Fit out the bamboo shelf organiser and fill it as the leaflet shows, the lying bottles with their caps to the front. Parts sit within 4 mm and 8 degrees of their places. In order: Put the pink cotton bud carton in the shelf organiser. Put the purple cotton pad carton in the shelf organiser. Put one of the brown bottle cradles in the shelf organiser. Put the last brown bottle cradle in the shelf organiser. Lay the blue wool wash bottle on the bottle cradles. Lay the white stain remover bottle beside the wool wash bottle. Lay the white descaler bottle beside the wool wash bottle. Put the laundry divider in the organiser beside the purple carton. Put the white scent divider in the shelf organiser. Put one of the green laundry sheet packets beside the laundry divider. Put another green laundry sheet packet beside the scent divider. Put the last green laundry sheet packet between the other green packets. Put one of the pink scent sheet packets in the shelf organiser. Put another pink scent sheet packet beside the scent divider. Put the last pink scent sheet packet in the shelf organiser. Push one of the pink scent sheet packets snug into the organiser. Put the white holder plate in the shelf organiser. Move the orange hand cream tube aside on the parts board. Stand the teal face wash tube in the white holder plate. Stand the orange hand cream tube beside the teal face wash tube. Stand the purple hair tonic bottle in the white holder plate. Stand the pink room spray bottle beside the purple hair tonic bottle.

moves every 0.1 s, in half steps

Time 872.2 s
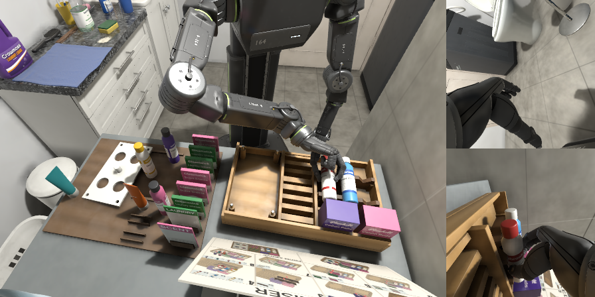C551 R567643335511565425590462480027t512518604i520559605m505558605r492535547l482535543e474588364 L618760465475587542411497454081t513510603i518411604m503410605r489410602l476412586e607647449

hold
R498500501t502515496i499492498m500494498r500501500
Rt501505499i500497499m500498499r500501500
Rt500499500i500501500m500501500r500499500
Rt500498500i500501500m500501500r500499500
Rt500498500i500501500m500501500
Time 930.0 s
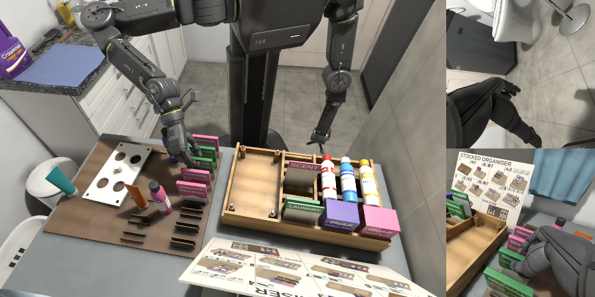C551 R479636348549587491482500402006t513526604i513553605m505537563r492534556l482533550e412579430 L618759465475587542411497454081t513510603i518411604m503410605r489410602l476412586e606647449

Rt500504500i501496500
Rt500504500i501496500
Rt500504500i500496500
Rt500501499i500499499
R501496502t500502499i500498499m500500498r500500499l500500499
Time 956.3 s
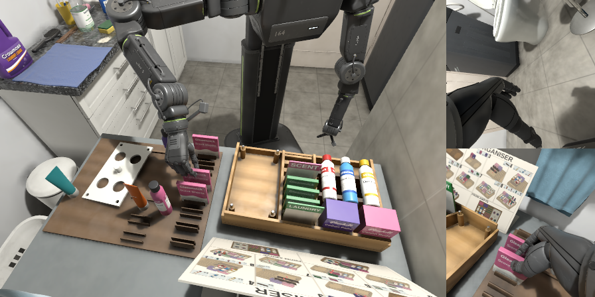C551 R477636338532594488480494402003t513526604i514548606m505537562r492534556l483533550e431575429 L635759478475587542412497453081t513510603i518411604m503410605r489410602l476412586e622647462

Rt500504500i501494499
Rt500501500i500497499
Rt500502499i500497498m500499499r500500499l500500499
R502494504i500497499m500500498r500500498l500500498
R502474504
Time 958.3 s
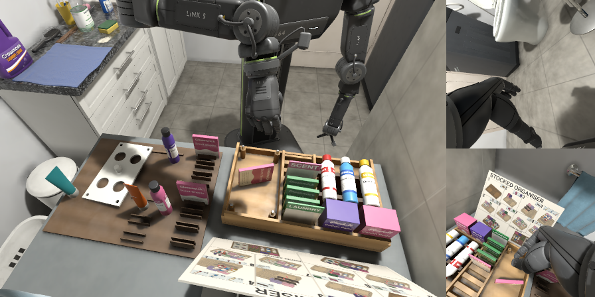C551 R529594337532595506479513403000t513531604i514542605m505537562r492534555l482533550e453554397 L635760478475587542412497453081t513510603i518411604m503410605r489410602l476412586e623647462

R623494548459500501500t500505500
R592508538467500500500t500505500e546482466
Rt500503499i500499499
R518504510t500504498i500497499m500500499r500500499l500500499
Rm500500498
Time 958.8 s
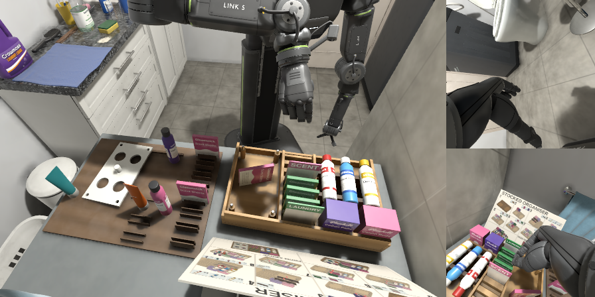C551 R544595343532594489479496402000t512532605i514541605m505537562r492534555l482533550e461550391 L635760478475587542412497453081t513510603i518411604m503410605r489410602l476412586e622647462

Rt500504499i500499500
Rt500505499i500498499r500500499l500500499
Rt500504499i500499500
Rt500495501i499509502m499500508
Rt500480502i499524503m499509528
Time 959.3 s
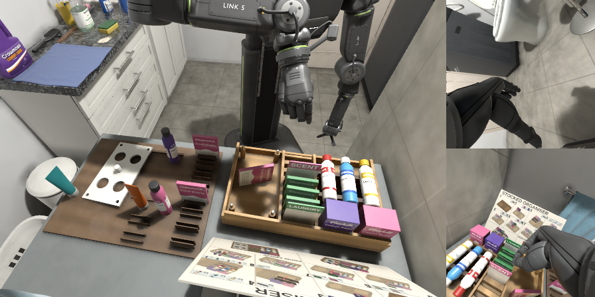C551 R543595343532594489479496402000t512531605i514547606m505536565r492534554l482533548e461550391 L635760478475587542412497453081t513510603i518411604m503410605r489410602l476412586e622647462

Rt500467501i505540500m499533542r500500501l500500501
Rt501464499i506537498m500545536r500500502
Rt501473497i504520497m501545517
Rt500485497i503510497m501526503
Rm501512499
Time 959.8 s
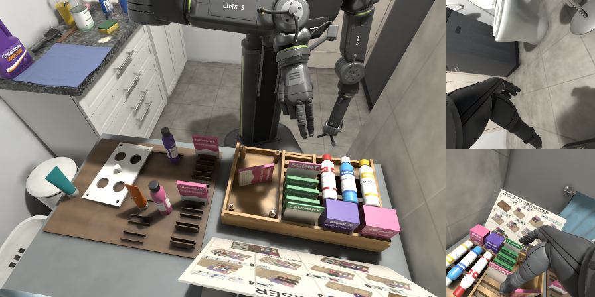C551 R543595343532594489479496402080t513491604i519584606m505587606r492534555l482533549e461550391 L635760478475587542412497453081t513510603i518411604m503410605r489410602l476412586e622647462

hold
R500494500t500506501i501498500m500494500
R499486494t500511501i501492500m500488500
R498484486505496506500t500512501i500492499m500488500e510486498
R498498477514490516500t500512500m500488500e524470494
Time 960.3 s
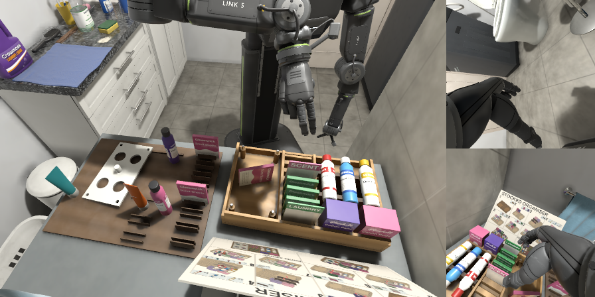C551 R543593341531595491480497402063t513501605i520576606m505577605r492534555l482533549e461549391 L635759478475587542412497453081t513510603i518411604m503410605r489410602l476412586e622647462

R495518465524484529500t500511500i500494499m500488500e541470484 Le500500500
R492540453534478537500t500512500i500489500m500488500e558482469
R486556449542474545500t500512500i500487500m500488500e572488461
R482566455544470548500t500511500i500488500m500489500e584490458
R474572472536468552500t500509500i500495500m500495500e576496464
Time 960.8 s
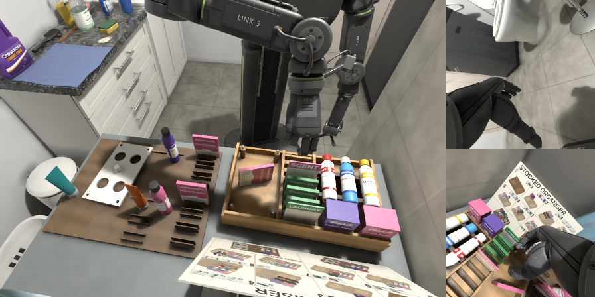C551 R540603332500598521495521402030t513518605i520561605m505559605r492534555l482533549e473545385 L635760478475587542412497453081t513510603i518411604m503410605r489410602l476412586e622647462

R463582497519466553500t500503500i500495500m500496500e552506474
R454590525504464553500t500499500i500499500m500499500e524512485
R447590553490462551500t500502499i500497499m500497499r500500499e500510496 Le504500498
R448588565480466542500t500502500i500498500m500499500r499500500e487510501
R456590564467476528500t500504500m500499500e485518500
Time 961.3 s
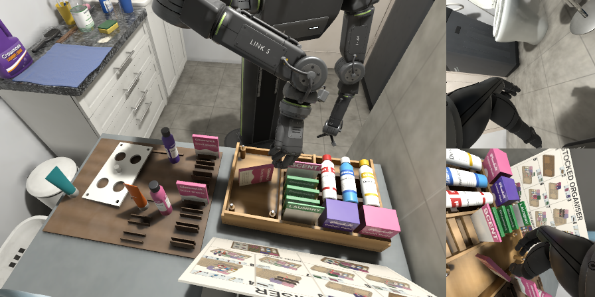C551 R528622339461591514512520403023t513521604i520558605m505557605r492534555l482533549e478546382 L635760478475587542412497453081t513510603i518411604m503410605r489410602l476412586e622647462

R471584548462486513500t500502500m500499500r500500499l500500499
R485568531466492502500t499500500i500499500m500501500r500500501l500499501
R494546516475496498500t500499500m500501500
R499524507m500501500r500500501
hold
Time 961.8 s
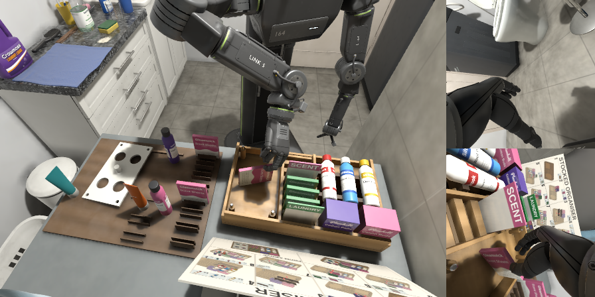C551 R525634343458591493517501401022t513522605i520557605m505557605r492534556l482532550e477552381 L635760478475587542412497453081t513510603i518411604m503410605r489410602l476412586e623647462

hold
hold
R498514501500502500500
R498528501
R498538501498502501500
R499536503t500503500i500497500m500497500
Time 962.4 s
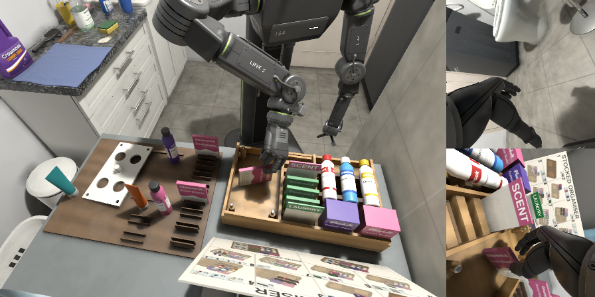C551 R525638343458591494516501401022t513522605i520557605m505557605r492534556l482532550e478555380 L635760478475587542412497453081t513510603i518411604m503410605r489410602l476412586e623647462

R499524503t500505500i500495500m500495500
Rt500505500
Rt500505500i500495500m500495500
Rt500505500i500495500m500495500
Rt500505500i500495500m500495500
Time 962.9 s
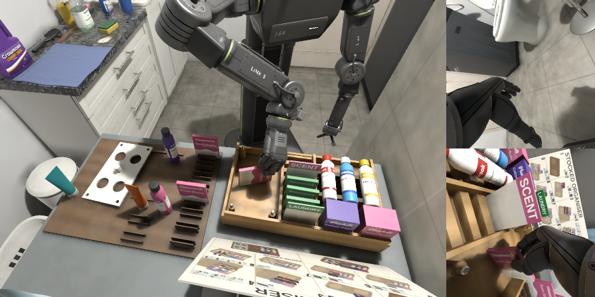C551 R525641343458590493516500401009t513528605i520550605m505550605r492534556l482532550e479557379 L635760478475587542412497453081t513510603i518411604m503410605r489410602l476412586e623647462

Rt500505500i500495500m500495500
Rt500503499i500498499m500499499
Rt501508497i499497498m500498498r500500498l501501499
Rt501511496i499496498m500497498l501500498
R500496500r500500497
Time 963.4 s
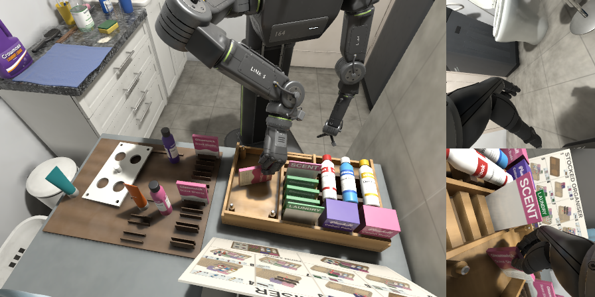C551 R525641343458590493516500401006t513530604i520549605m506549605r492534555l482533549e479557379 L635760478475587542412497453081t513510603i518411604m503410605r489410602l476412586e623647462

R501476502m499495498l501500498e500482504
R501452502t501509497i499494498r500500498l501500498e492468510
R502428504r500500498l501500498e486456517
R502416505501500497500e479454522
R507420510498502486500r500500498l500500498e468462527
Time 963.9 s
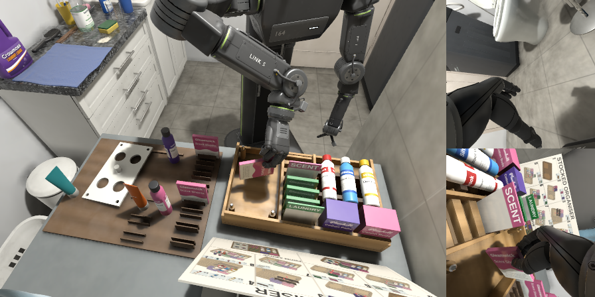C551 R525631343458591493516500401006t513530604i520548605m505549605r492533552l483533547e477550382 L635760478475587542412497453081t513510603i518411604m503410605r489410602l476412586e622647462

R514432516498504470500
R515452519494504452500r500500498l500500498
R514468520493504437500
R514478522491506427500
R517480523491506423500r500501498l500501499e401570558
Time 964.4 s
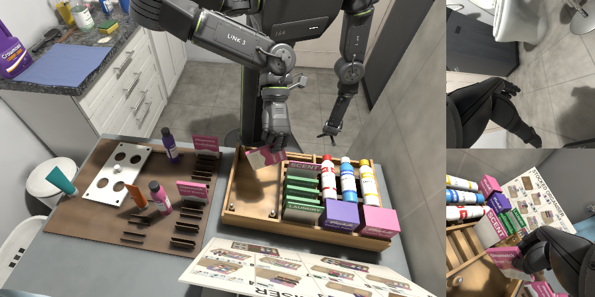C551 R529621346491599490512491401006t513530604i520548605m505549605r492533549l482533544e461551390 L635760478475587542412497453081t513510603i518411604m503410605r489410602l476412586e622647462

R519480527491506423500
R521482528490506424500
R521484528489506422500
R520488526491506421500
R517492523491506421500
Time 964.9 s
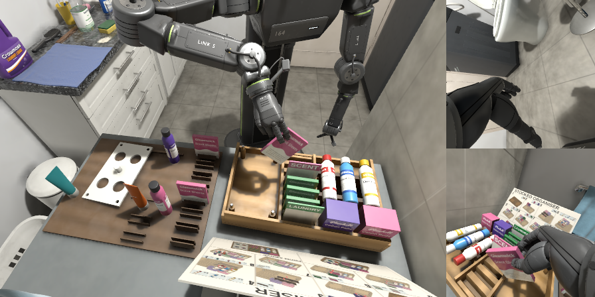C551 R536617351545588483499482402006t513530604i520548605m505549605r492534548l482534544e445566402 L635759478475587542412497453081t513510603i518411604m503410605r489410602l476412586e622647462

R514498522491506423500
R514502520491506423500
R513506518490506425500
R510508517493504440500
R508508514495502456500
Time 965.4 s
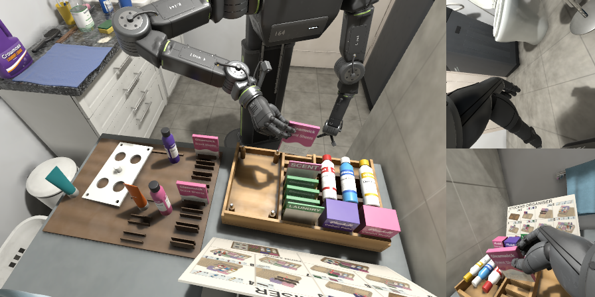C551 R539616355583551476484481403006t513530604i520548605m505549605r492534548l482534544e440577410 L635759478475587542412497453081t513510603i518411604m503410605r489410602l476412586e622647462

R509506511498500470500e500528504
R509504509498500477500e499544513
R510502508498500477500e497560523
R506510508503502481500e497566528 Le500500500
R513534514517504494500e506554513
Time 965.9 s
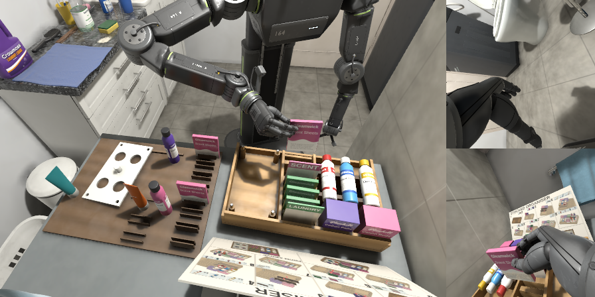C551 R542617356591534476480484403006t513530604i520548605m505549605r492534548l482534544e439587413 L635759478475587542412497453081t513510603i518411604m503410605r489410602l476412586e621647462

R521554517529504507500 Le506500499
R523562516529502511500
R514554511522500510500
R505534506
hold
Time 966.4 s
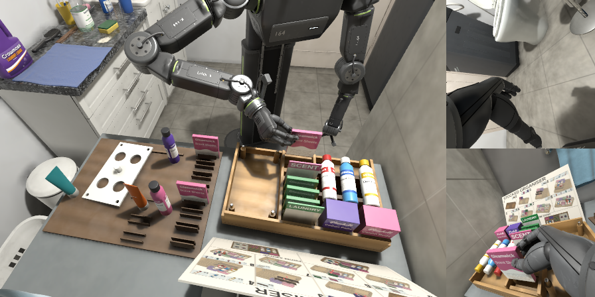C551 R544628359589542481479499402006t513530604i520548605m505549605r492534548l482534544e442593412 L635760478475587542412497453081t513510603i518411604m503410605r489410602l476412586e622647462

hold
hold
R501500502501502497500
R503504501
R503512501498502496500
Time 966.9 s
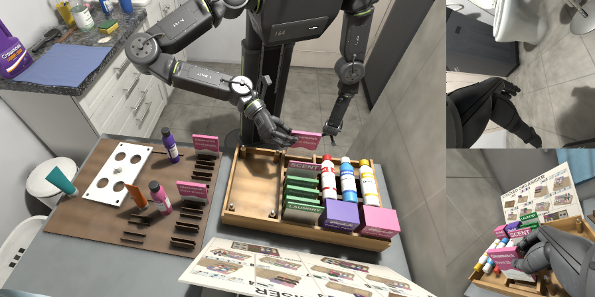C551 R545629359589541480478500402006t513530604i520548605m505549605r492534548l482534544e442593412 L635759478475587542412497453081t513510603i518411604m503410605r489410602l476412586e622647462

R503520501499502498500
R501526502
R499528503e503522507
R499528503e504524509
R499526503e505524511
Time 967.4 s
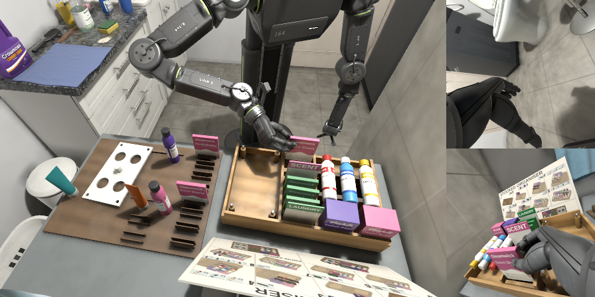C551 R545635359589540479478500403006t513530604i520548605m505549605r492534548l482534544e443598413 L635760478475587542412497453081t513510603i518411604m503410605r489410602l476412586e623647462

R501518502 Le496500500
hold
hold
hold
R502508504497500499500
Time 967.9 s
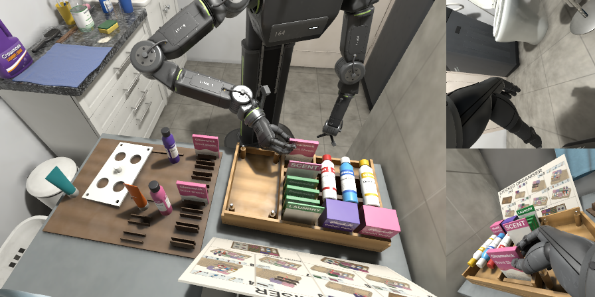C551 R545637359589540479478500403006t513530604i520548605m505549605r492534548l482534544e443600414 L635759478475587542412497453081t513510603i518411604m503410605r489410602l476412586e622647462

R502518504
R502522504e507524510
R501516502e505522511
R501510502e503514507
Rt500507498i499496499m500497499r500501500l500501500
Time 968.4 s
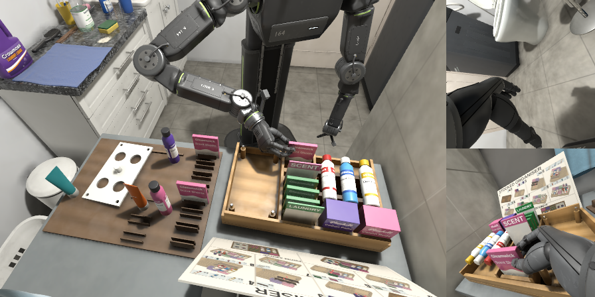C551 R545640359589540479478499403006t513530604i520548605m505549605r492534548l482534544e444603415 L635759478475587542412497453081t513510603i518411604m503410605r489410602l476412586e623647462

Rt500502500i500499500m500499500
Rt500499500i500501500m500501500r500499500l500499500
Rt500499500i500501500m500501500r500499500l500499500
Rt500498500i500502500m500502500
Rt500498500i500503500m500503500
Rt500496500i500504500m500504500
Rt500497500r500500503l500500502
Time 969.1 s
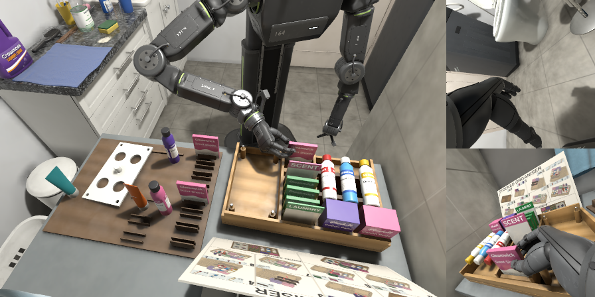C551 R545640359589540479478499403013t513527605i520552606m505552605r492534548l482533544e444603415 L635759478475587542412497453081t513510603i518411604m503410605r489410602l476412586e622647462

Rl500499503
Rr500499503
R501496502r499501504l501500504
R501482502r500500504
R501466502e494494505
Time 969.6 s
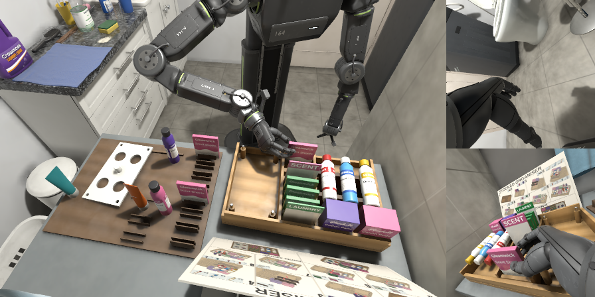C551 R545640359589540479478499403017t513525605i520554606m505554605r492534553l482533548e444603415 L635759478475587542412497453081t513510603i518411604m503410605r489410602l476412586e622647462

R501458502r500500502l500500501
R499460503l500500501
R499472503
R500484500
hold
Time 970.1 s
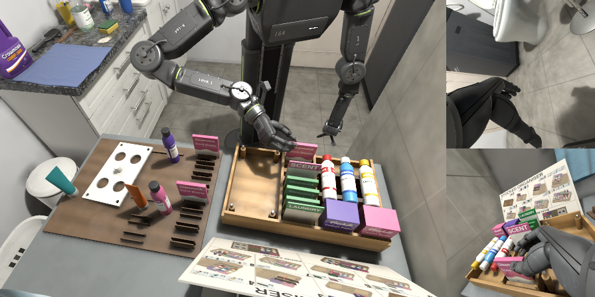C551 R545633359589540479478499403017t513525605i520554606m505554605r492534555l482533550e443601416 L635759478475587542412497453081t513510603i518411604m503410605r489410602l476412586e623647462

hold
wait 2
Rt500496501i500505501m500497498
Rt500486502i498517502m499487488
Rt500474500i495527500m499483473
Rt500470498i496528498m500488466
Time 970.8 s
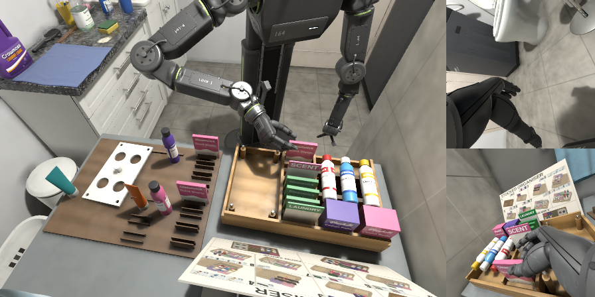C551 R545633359589540479478499403031t513512607i519570608m504542593r492534555l482533550e443601415 L635759478475587542412497453081t513510603i518411604m503410605r489410602l476412586e623647462

Rt500477497i495519496m501495470
Ri496510497m501500485
Rm501499493
Rm500500498
hold
R499496503t500507501i500497501
